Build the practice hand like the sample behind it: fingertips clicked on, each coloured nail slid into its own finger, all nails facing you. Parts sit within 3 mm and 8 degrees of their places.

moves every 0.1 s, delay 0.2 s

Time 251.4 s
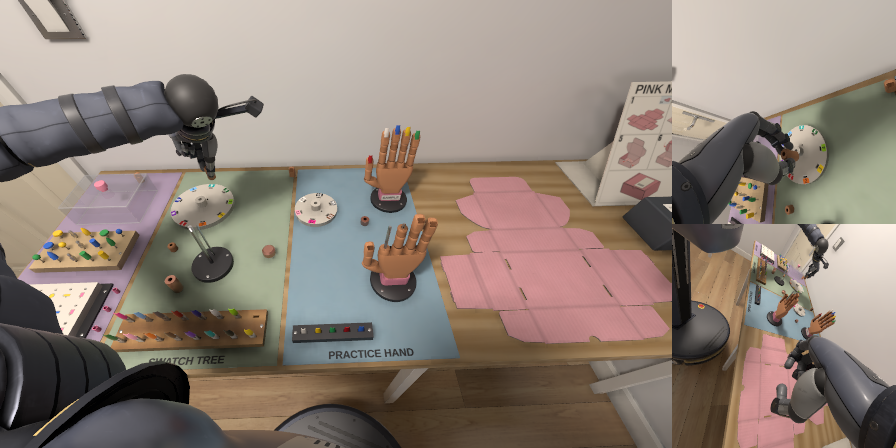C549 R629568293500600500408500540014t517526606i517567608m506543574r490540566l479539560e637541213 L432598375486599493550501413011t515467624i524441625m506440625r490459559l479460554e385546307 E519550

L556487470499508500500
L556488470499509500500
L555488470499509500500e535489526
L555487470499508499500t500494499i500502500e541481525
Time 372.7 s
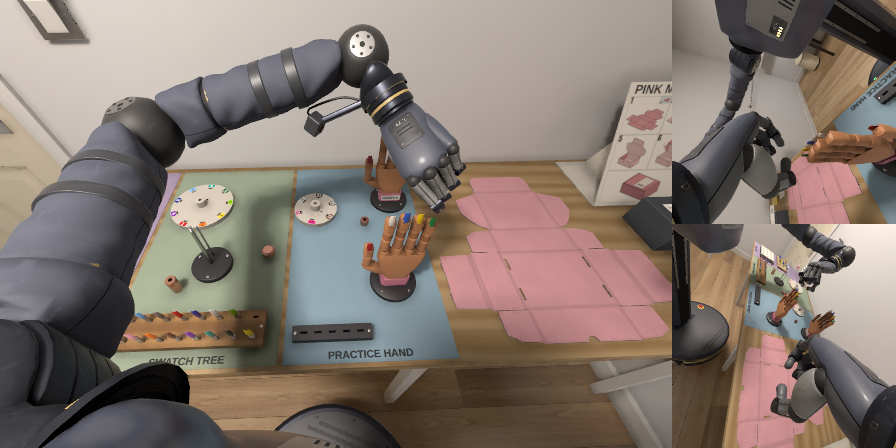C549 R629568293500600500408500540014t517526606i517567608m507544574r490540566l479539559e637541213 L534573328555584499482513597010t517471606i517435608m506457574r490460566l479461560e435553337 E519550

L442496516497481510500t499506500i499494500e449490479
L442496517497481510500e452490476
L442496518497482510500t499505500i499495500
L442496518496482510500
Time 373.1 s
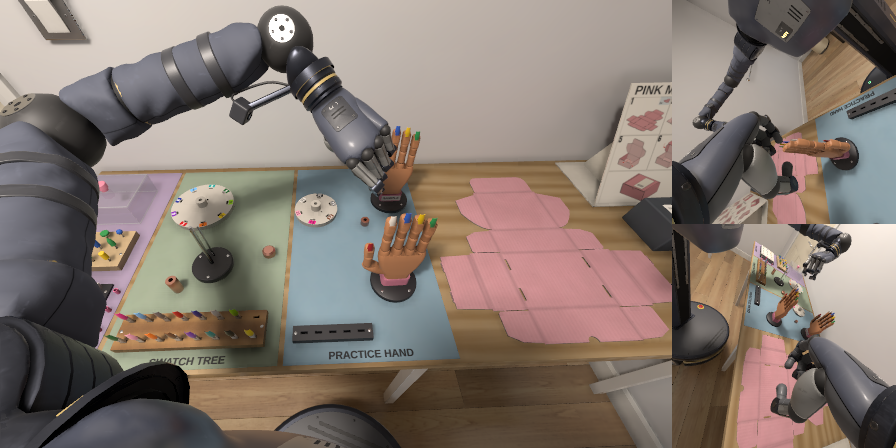C549 R629568293500600500408500540014t517526606i517567608m507544574r490540566l479539559e637541213 L509572336542590509454512588020t517478607i517429608m506457574r490460566l479461560e412548330 E519550

L441496518495481510500t500503500i500497500
L441496518495481509500t500502500e469497473
L442496518494481508500t500502500e472497473
L442496518494481508500e477496475
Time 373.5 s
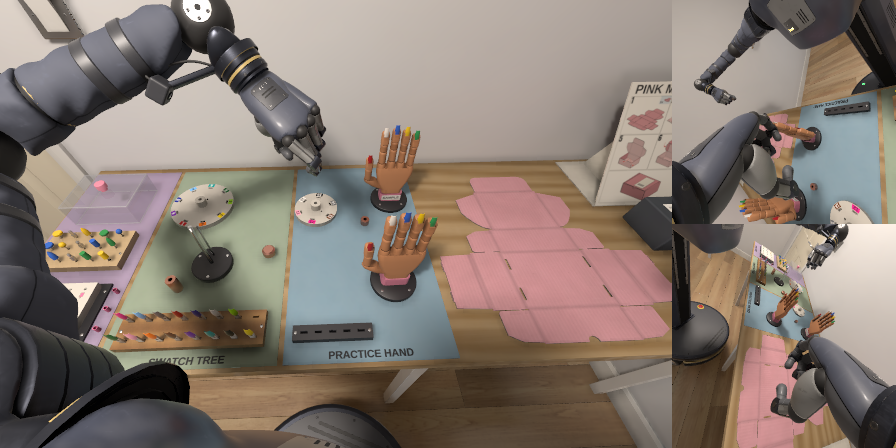C549 R629568293500600500408500540014t517526606i517567608m507544574r490540566l479539559e637541213 L483570343525596513430509570026t516482607i516424608m506457574r490460566l479461560e395546318 E519550

L442497519493481509500
L442496520493481508500
L445496519493482507500
L450497516494484507500
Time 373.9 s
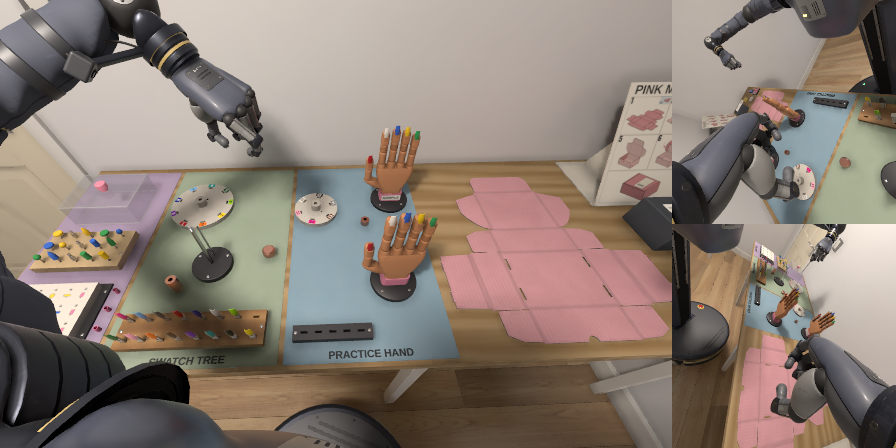C549 R629568293500600500408500540014t517526606i517567608m507544574r490540566l479539559e637541213 L457569351510599508412506546028t516483607i516424608m506457574r490460566l479461560e384546307 E519550

L461498513495488506500
L474498509497492504500
L487499505499496502500
L495499502500498501500
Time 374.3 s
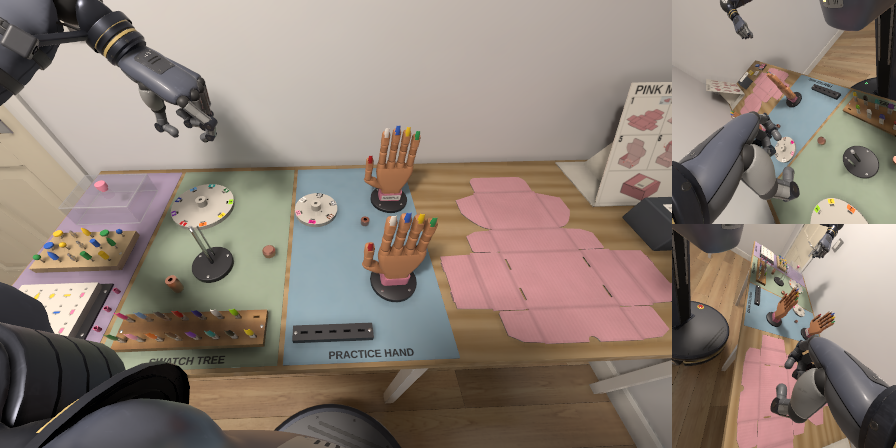C549 R629568293500600500408500540014t517526606i517567608m507544574r490540566l479539559e638541213 L437568357501600501403501526028t516483607i516424608m506457574r490460566l479461560e381546302 E519550

hold
hold
hold
hold
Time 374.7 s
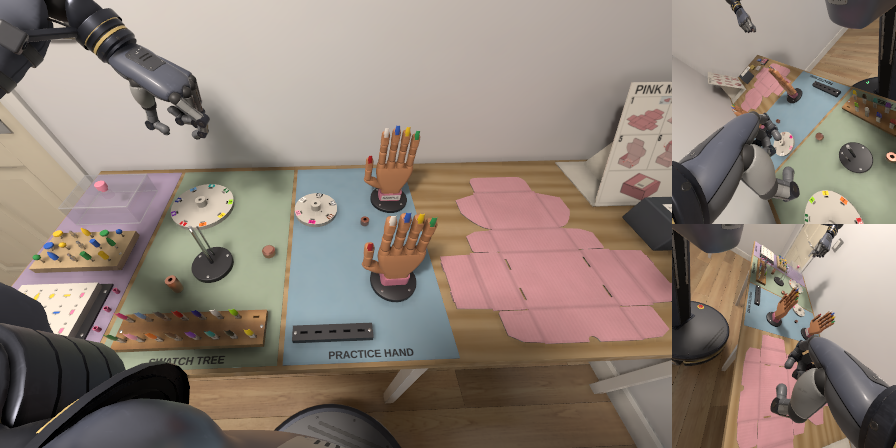C549 R629568293500600500408500540014t517526606i517567608m507544574r490540566l479539559e637541213 L434567358500600500403500523028t516483607i516424608m506457574r490460566l479461560e380546301 E519550

hold
hold
hold
hold
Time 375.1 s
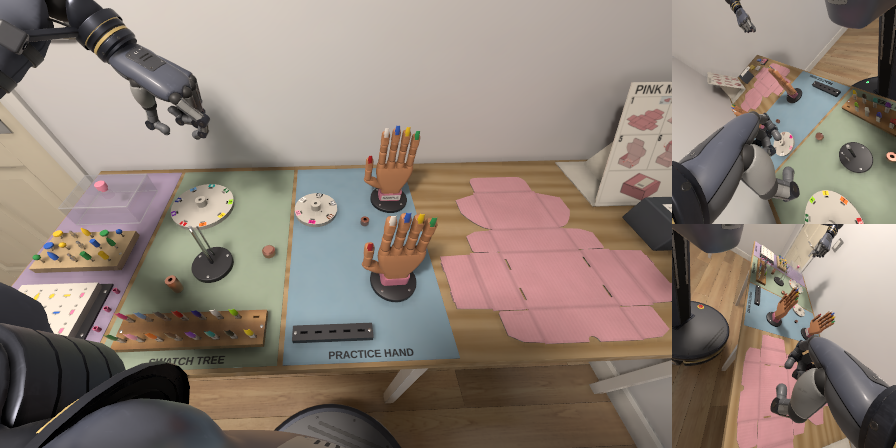C549 R629568293500600500408500540014t517526606i517567608m507544574r490540566l479539559e637541213 L434567358500600500403500523028t516483607i516424608m506457574r490460566l479461560e380546301 E519550

hold
hold
hold
hold
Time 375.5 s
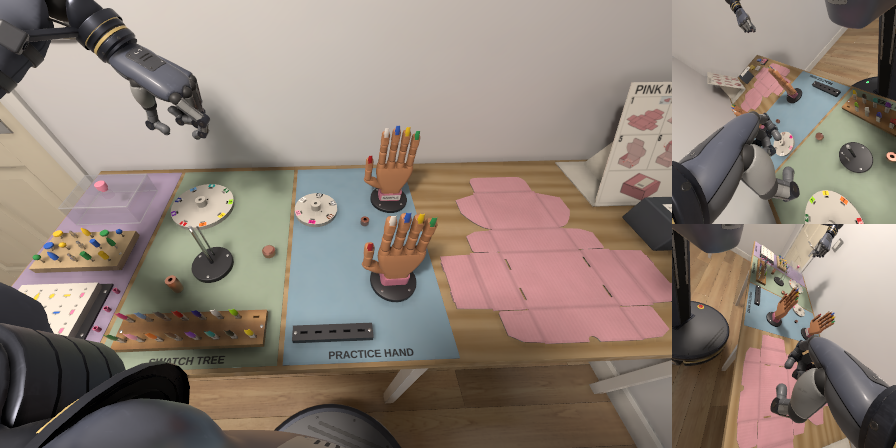C549 R629568293500600500408500540014t517526606i517567608m507544574r490540566l479539559e637541213 L434567358500600500403500523028t516483607i516424608m506457574r490460566l479461560e380546301 E519550

done
